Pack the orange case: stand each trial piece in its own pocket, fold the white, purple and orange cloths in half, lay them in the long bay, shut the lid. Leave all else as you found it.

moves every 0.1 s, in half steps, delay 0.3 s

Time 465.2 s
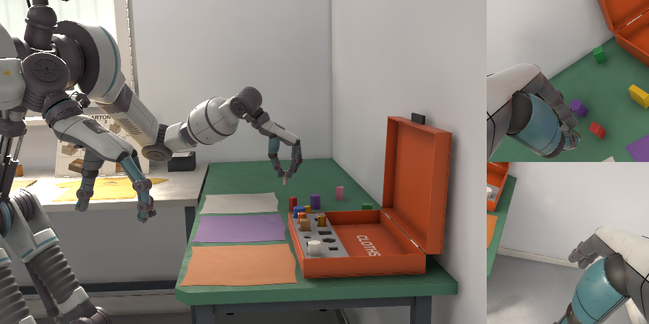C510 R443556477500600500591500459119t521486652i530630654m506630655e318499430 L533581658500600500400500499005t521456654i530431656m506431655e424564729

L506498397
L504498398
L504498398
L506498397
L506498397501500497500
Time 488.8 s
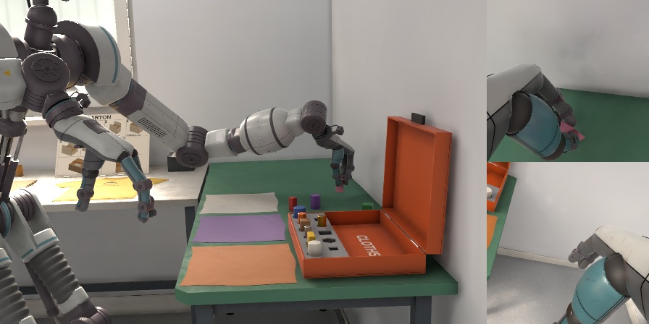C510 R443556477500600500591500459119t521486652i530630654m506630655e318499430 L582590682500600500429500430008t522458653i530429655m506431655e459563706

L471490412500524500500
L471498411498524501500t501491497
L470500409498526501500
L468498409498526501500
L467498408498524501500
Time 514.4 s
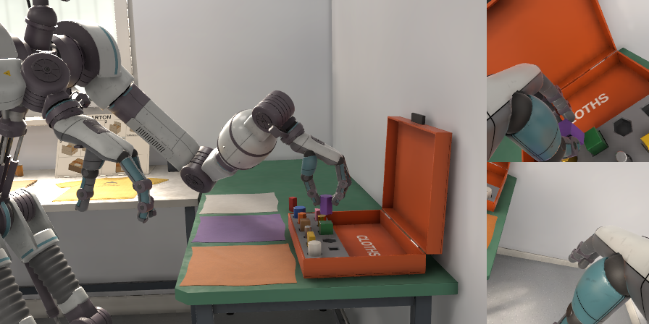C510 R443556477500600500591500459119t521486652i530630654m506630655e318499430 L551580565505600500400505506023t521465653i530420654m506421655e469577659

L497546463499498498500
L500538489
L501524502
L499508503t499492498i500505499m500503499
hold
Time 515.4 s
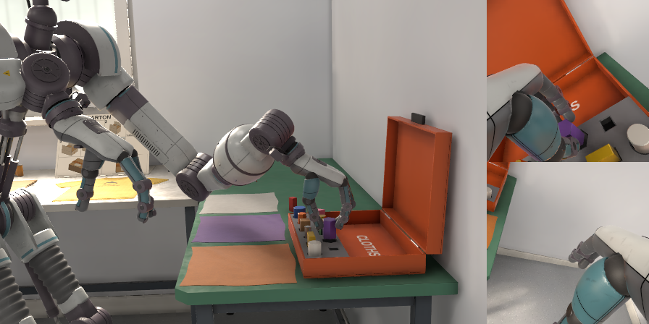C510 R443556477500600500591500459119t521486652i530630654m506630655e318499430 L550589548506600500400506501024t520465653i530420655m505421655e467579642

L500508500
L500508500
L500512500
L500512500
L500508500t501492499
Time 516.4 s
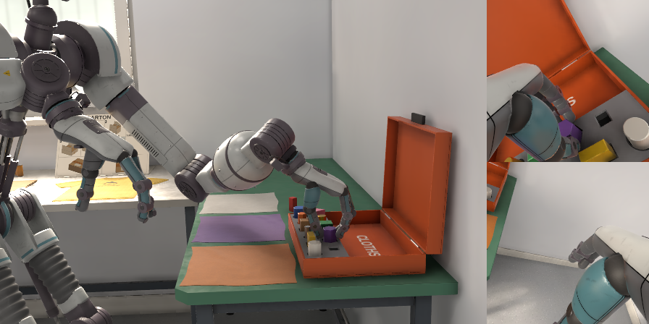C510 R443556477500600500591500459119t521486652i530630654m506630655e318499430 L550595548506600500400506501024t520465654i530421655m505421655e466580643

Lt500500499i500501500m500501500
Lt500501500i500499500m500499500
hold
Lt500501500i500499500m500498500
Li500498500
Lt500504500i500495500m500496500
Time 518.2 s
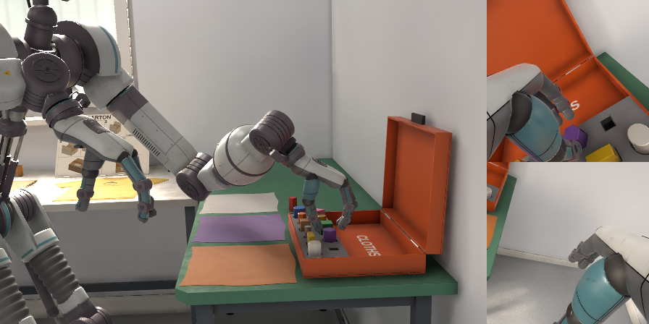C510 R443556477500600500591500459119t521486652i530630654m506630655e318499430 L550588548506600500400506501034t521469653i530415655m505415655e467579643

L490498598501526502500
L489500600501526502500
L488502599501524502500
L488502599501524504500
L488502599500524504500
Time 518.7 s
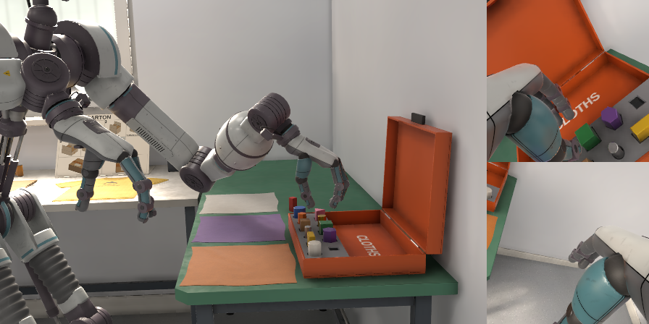C510 R443556477500600500591500459119t521486652i530630654m506630655e318499430 L548581568506600500402506518034t521469653i530415655m505415655e468577661

L489502600500524504500e470470614
L489502600501524502500
L489500600501524502500
L488502599499524503500
L490502598500524504500
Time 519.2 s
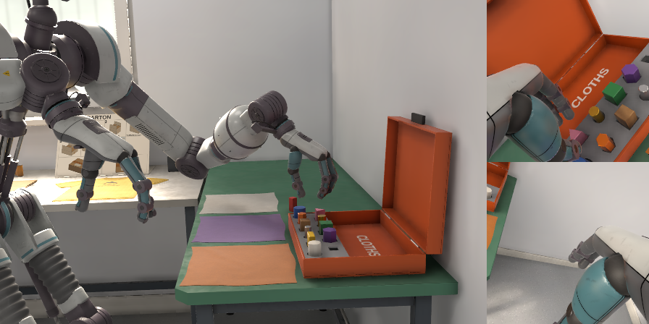C510 R443556477500600500591500459119t521486652i530630654m506630655e318499430 L545581594504600500408504539034t521469653i530415655m505415655e460573690

L490502600501524504500
L489500600501524502500
L488502599499524503500
L488502599500524504500
L488502599501524504500
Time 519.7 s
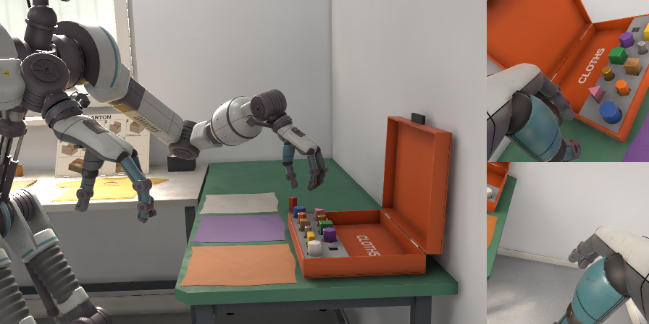C510 R443556477500600500591500459119t521486652i530630654m506630655e318499430 L542582620502600500419502559034t521469653i530415655m505415655e450561717

L489504596501524502500
L491516585501522502500e459468539
L494530569501516504500
L496540542501510504500
L498538518501504502500
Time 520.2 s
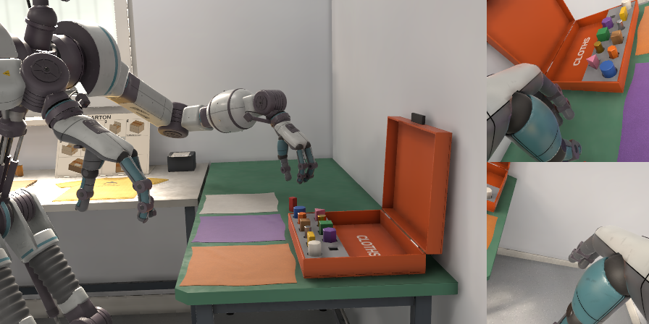C510 R443556477500600500591500459119t521486652i530630654m506630655e318499430 L539583648501600500436501577034t521469653i530415655m505415655e436543739

L499524503
L500508500
hold
hold
L500514500
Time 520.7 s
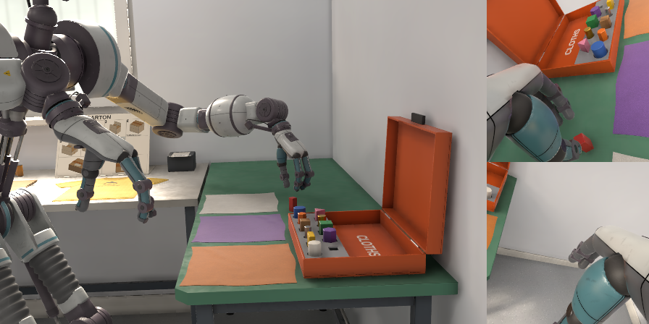C510 R443556477500600500591500459119t521486652i530630654m506630655e318499430 L538590653500600500439500580034t521469653i530415655m505415655e432545740

L498528501
L498544501
L500548500
L498542501
L500528500
L500512500
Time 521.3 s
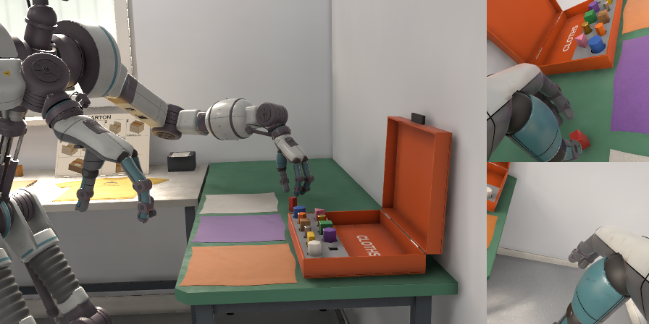C510 R443556477500600500591500459119t521486652i530630654m506630655e318499430 L538595654500600500439500580034t521469653i530415655m505415655e431547739

hold
L500500500
hold
Lt500497500i500502500m500503500
Lt500494500i500506500m500506500
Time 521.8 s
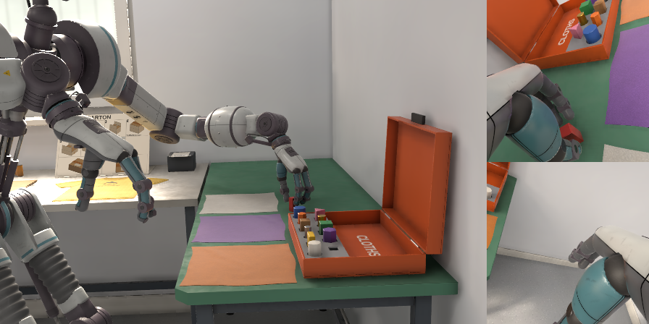C510 R443556477500600500591500459119t521486652i530630654m506630655e318499430 L538602654500600500439500580034t521469653i530415655m505415655e430549738

Lt500494500m500506500
Lt500495500i500506500m500506500
Lt500495500i500506500m500506500
Lt500495500i500506500m500506500
Lt500495500i500506500m500506500
Lt500500499i500501499m500507499
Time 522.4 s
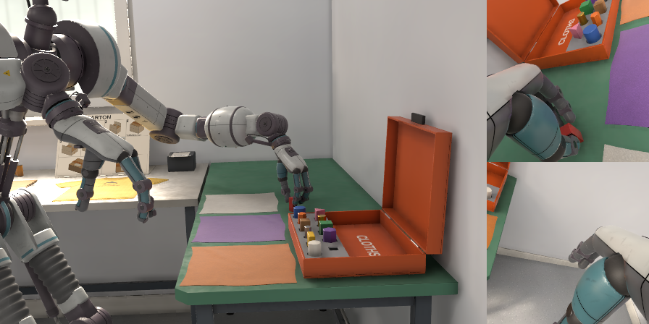C510 R443556477500600500591500459119t521486652i530630654m506630655e318499430 L538602654500600500439500580020t521463654i530422655m505422655e430549738

Lt500495499i500503499m501502499
Lt501490497i499505498m501501498
Lt501489497
hold
Lt500492498m500503499
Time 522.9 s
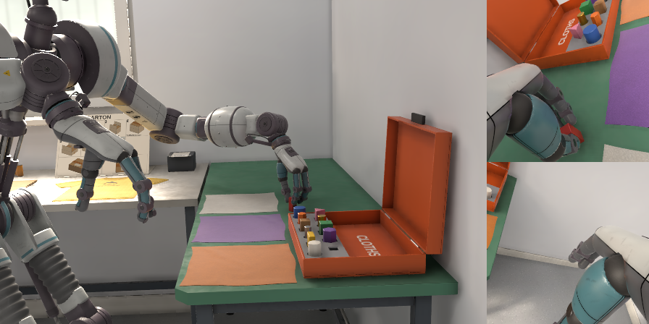C510 R443556477500600500591500459119t521486652i530630654m506630655e318499430 L538602654500600500439500580014t522461654i530426655m506428655e430549738

Li500506498
hold
L500496500t501491498
L500476500
L499450498
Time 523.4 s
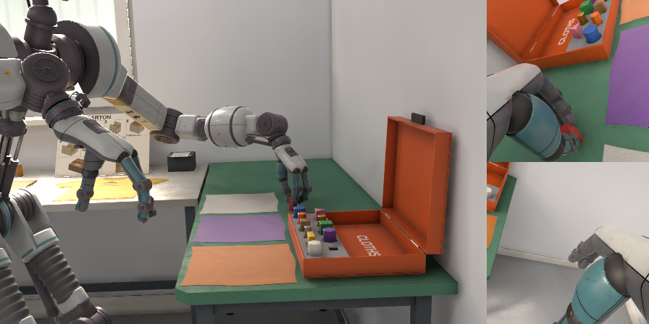C510 R443556477500600500591500459119t521486652i530630654m506630655e318499430 L538602654500600500439500580013t521460653i530426655m506426655e430549738

L500424496t501490497
L501414487500498500500i500506498m500504498
L505430462500492500500i500507498
L508456435500484500500t501490497
L511480417500480500500t501489497e544528462
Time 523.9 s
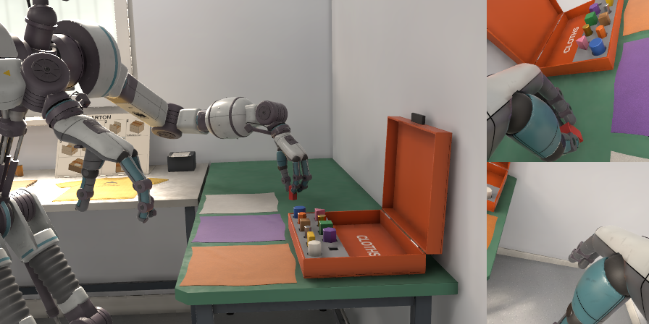C510 R443556477500600500591500459119t521486652i530630654m506630655e318499430 L538590653500600500439500579013t521460653i530426655m506426655e432545740

L512492408498480501500e545546449
L510498402497478499500e545556438
L512498401499478498500e546558429
L510496400499478498500
L510496400499478498500
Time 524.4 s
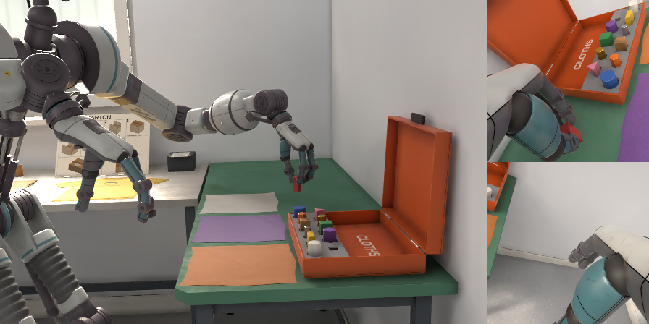C510 R443556477500600500591500459119t521486652i530630654m506630655e318499430 L540582631500600500426500567013t521460653i530426655m505427654e445550729

L510500402499478498500
L512500401499480498500
L512498401499480498500
L510498402499478498500
L510498402499478498500
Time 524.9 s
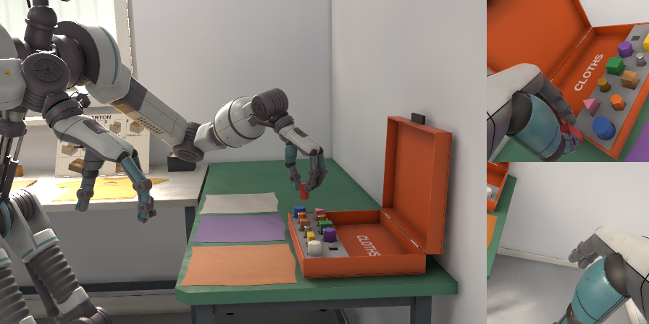C510 R443556477500600500591500459119t521486652i530630654m506630655e319499430 L543581607500600499415501552013t521460653i530426655m505427654e455562712

L510498402499478498500
L510498402501478497500
L510500402501480497500
L510500402499480498500
L510500402499478498500
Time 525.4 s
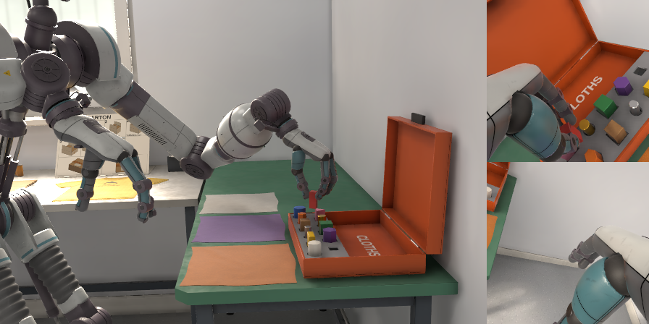C510 R443556477500600500591500459119t521486652i530630654m506630655e319499430 L546580578501600498405502532013t521460653i530426655m505427654e467573679

L510500402500478500500
L510500402500478500500
L510500402501478497500
L509504405501480497500
L508520420499484498500
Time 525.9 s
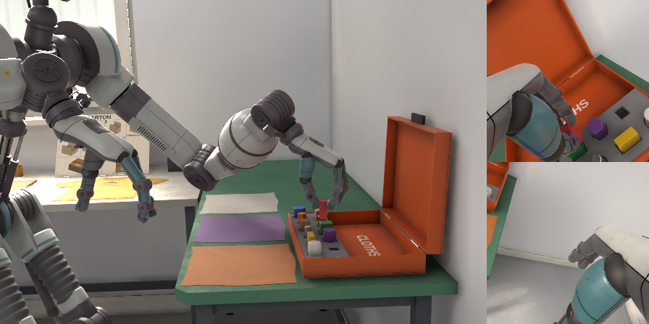C510 R443556477500600500591500459119t521486652i530630654m506630655e318499430 L549580555502600498401502515013t521460653i530426655m505427654e471575655

L507540440499488498500e495498446
L503548469499492498500
L502542493
L500528504500500500500
hold
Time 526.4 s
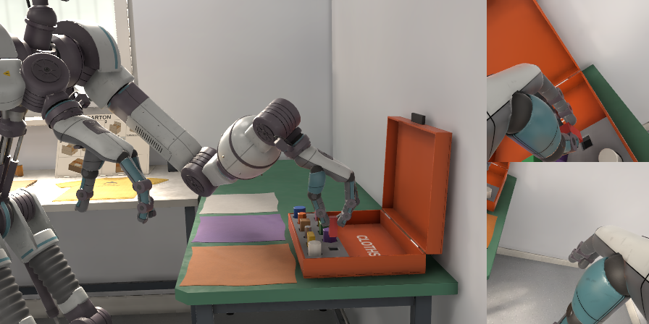C510 R443556477500600500591500459119t521486652i530630654m506630655e318499430 L551585533503600499400503499013t521460653i530426655m505427654e472573630

L500500500
hold
hold
hold
L501506502
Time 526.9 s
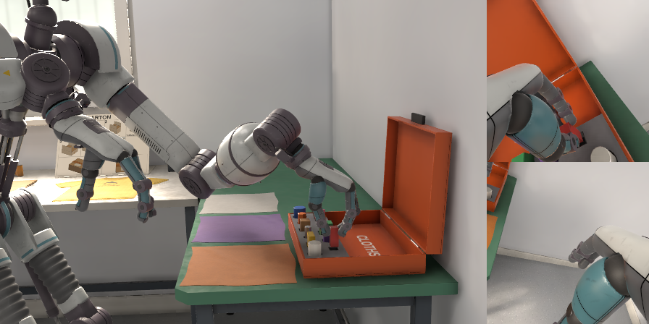C510 R443556477500600500591500459119t521486652i530630654m506630655e318499430 L551589534503600499400503499013t521460653i530426655m505427654e471575631

L503510501
L503512501
L500510500
L498512501
L500512500
L500512500
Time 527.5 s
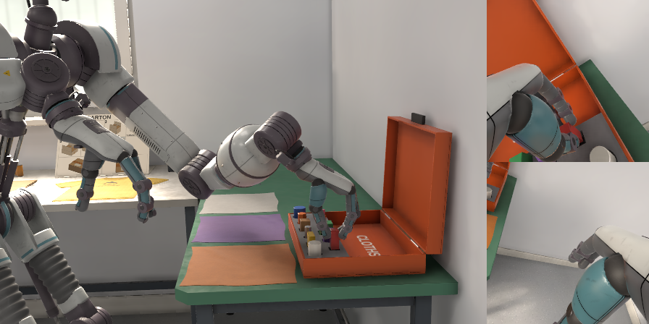C510 R443556477500600500591500459119t521486652i530630654m506630655e318499430 L551591534503600499400503499013t521460653i530426655m505427654e471575631

L500512500
L500512500
L500508500
hold
hold
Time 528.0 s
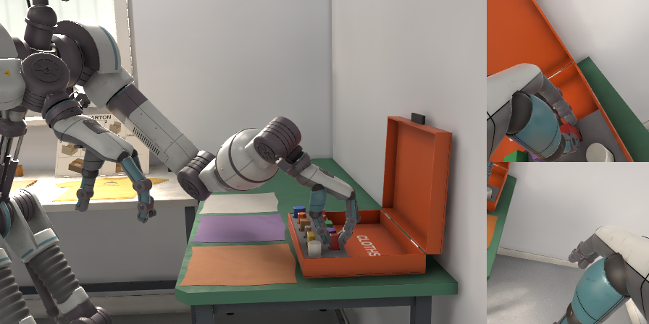C510 R443556477500600500591500459119t521486652i530630654m506630655e318499430 L551594534503600499400503499013t521460653i530426655m505427654e469576631

hold
Lt501494499i500504499m500502500
Lt499500500i500501500m500501500
Lt500501500i500499500m500499500
hold
Lt500500499i500499500m500499500
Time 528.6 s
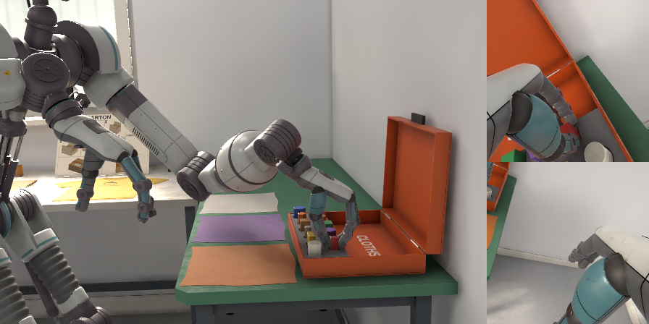C510 R443556477500600500591500459119t521486652i530630654m506630655e318499430 L551595534503600499400503499013t521460653i530426655m505426655e469576631

Lt500501500i500498500m500498500
Lt500505500i500494500m500494500
Lm500493499
Lt501503500m500495500
hold
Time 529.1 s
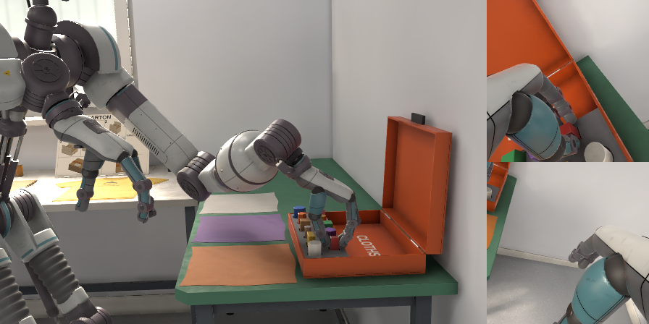C510 R443556477500600500591500459119t521486652i530630654m506630655e318499430 L551595534503600499400503499018t521462653i530424655m505424655e469576631

Lt500499500
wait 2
R513502523500496500500t500503501i500497501m500497500 L500476500t500503500i500497500m500498500
R525504548500492500500t500506501i500493501m500493500 L500448504t500507500i500493500m500494500
R537506571500490500500t500510501i500490501m500490500 L496432523t500510500i500491500m500491500e520484514
R547506585500488500500t500510500i500490500m500489500 L488436547t500511500i500490500m501489500e515490535
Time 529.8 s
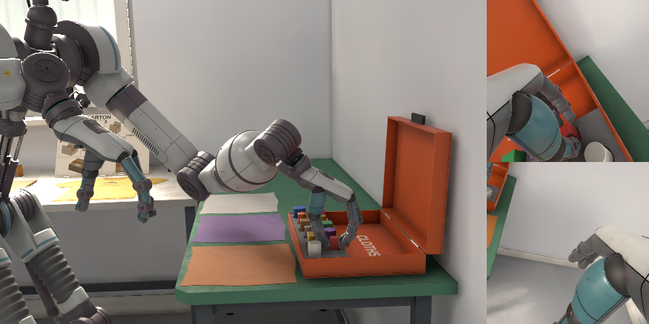C510 R443556478500600500591500459119t521486652i530630654m506630655e318499430 L551594534503600499400503499026t521465653i530419655m505418655e469576631

R550506594500484500500t500510500i500491500m500489500 L481456573501502502500t500510500i500490500m501490500e503502561
R549506597500484500500t500510500i500491500m500490500 L476482590501504502500
R548508595500486500500t500511500i500490500m500490500e616542512 L471500599501504502500
R548508593500486500500t500511500i500490500m500489500e616536519 L471502600501504502500
R550506592500484500500t500511500i500490500m500489500e614534526 L471500600501504502500
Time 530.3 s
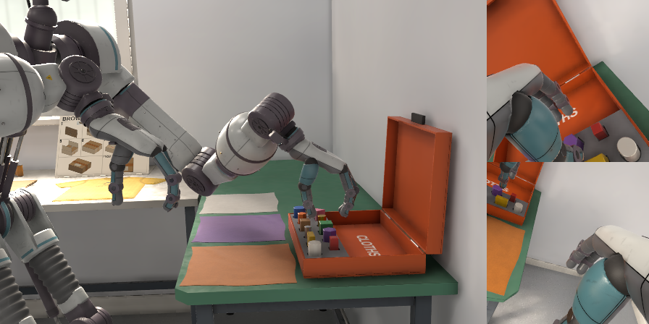C510 R454558498500600500595500470092t522501653i530614655m506614654e340509429 L548580546504600499400504500055t521479653i530404655m506404655e472574638

R548508593500484500500t500510500i500490500m500490500e613536533 L471502600501504502500
R546508594499486498500t500505500i500497500m500498500e610532538 L471502599501504502500
R540510596500486500500t500498500m500499500e605532542 L471504600501504504500
R538510597500486500500t500499500i500498500m500498500e601530548 L471502600
R536514597500486500500t500501500i500498500m500499500e597528553 L471500600501502502500
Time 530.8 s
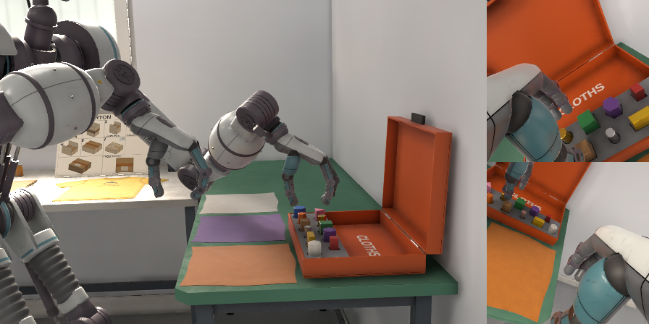C510 R469561526500600500599500484059t522518653i530598655m506598655e377521436 L540580574503600498400503504058t521481653i530403655m506402655e464579668

R533516599499488498500t500512499i500492499m500497499e592530557 L471502599501504502500
R528516598499490498500t500501500i500499500m500499500e589528561 L473500598501504502500
R525520600500492500500t500501500i500499500m500499500e584528565 L473500598501504502500
R523520600500492500500t500497500i500502500e579528569 L471500599501504502500
R519520602500492500500e576526572 L471500600501504502500
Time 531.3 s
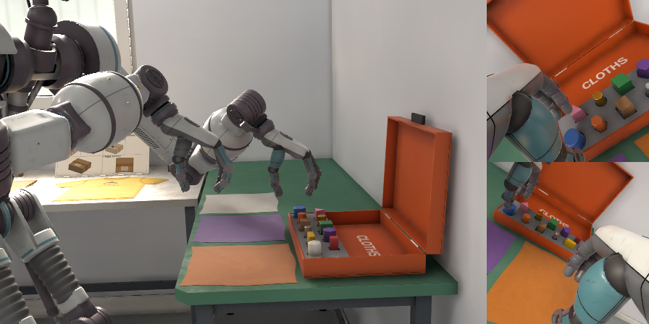C510 R478564549500600500600500494052t522523653i530594654m506596654e398528447 L533581598502600499400502507058t521481653i530403655m506402655e455577689

R519520602501492497500e570524574 L471502600
R518522600501492497500e565524576 L473502598501502502500
R518522600500490500500e561522577 L472500596501504502500
R516522601500490500500e558520581 L473500598501504502500
R519520602501492497500e554516582 L471500599501504502500
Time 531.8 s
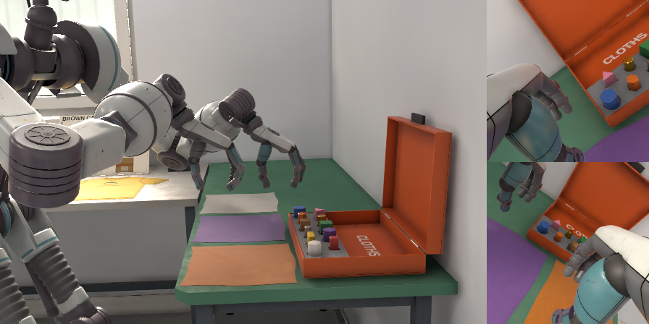C510 R484569576500600500600500502055t521520653i530595654m506596654e420535465 L526581625502600499400502510058t521481653i530403655m506402655e441569715

R517520603501492497500e549516584 L471502599
R516520601500492500500e545514586 L471502599501504502500
R518522600500492500500e540514585 L471504599501504502500
R518524600501492497500e536514585 L470508597501504502500
R516526599501490497500e531514582 L467514595
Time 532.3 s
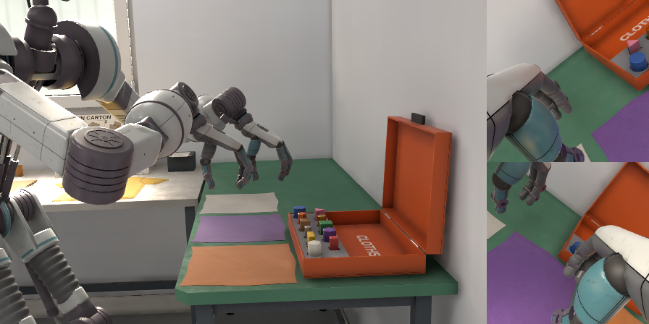C510 R489575603500600500600500510055t521520653i530595654m506596654e435539487 L518581651501600499401501513058t521481653i530403655m506402655e420558736

R514530599502490499500e526512582 L466520596502502499500
R511534598502494499500e521516584 L465524594
R511538596501498497500e515518586 L463528591
R507544593e509522586 L463536589
R505546592e504522586 L462542587500500500500
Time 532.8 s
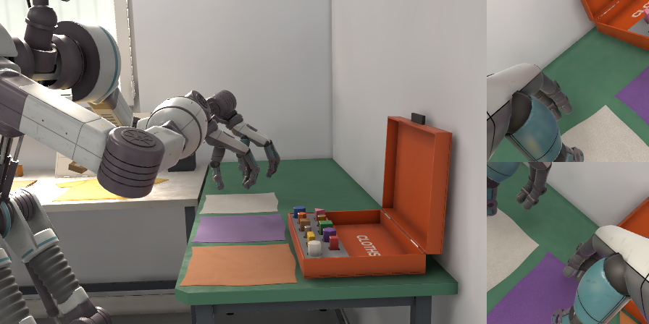C510 R494582630499600500598501518055t521520653i530595654m506596654e445543510 L510584677500600500401501517058t521481653i530403655m506402655e393556743

R502552591501500497500e497530584 L461546583
R503550587502500495500e479554587 L461546579
R502540568e475552569 L469538561501500497500
R502528544 L481524539
R503514518 L490512519
